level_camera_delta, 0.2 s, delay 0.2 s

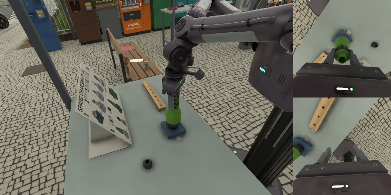R 159 434 711, 0 100 0, 46 0 89, 72. L 77 409 480, 0 100 0, -52 0 -86, 42. Base. Camera 583, -5 62 79, 100 9 0

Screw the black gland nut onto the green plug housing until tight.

R500500500 L500501500500597500490 B500500500
